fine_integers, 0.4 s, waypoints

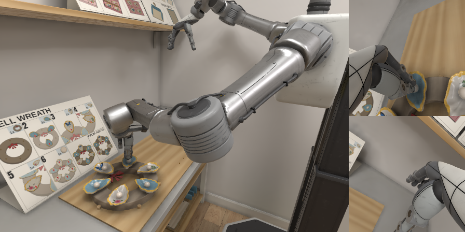R 565 17 1310, 0 0 -100, 100 0 0, 104, tips 9 -10 133, 25 112 135, 7 113 135, -11 113 131. L 601 374 897, 0 1 -100, -61 79 1, 0, tips 17 -44 134, 26 -52 135, 7 -51 134, -11 -44 68. Base. Camera 101 905 1336, 45 -82 -35, -87 -49 3
56483,1709,130977,-22207,-22212,83,10370,876,-998,13307,2490,11225,13492,653,11268,13535,-1138,11308,13135,60105,37409,89662,10077,-29749,-112,0,1740,-4380,13441,2607,-5201,13502,658,-5067,13430,-1062,-4419,6794,0,0,0

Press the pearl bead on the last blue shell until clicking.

56217,1557,131135,-22211,-22215,56,10370,877,-993,13308,2491,11221,13493,655,11266,13535,-1140,11305,13136,59923,37272,90838,10083,-29757,-81,1,1784,-4964,13324,2471,-5193,13462,656,-5263,13420,-1062,-4369,6944,13,0,-2
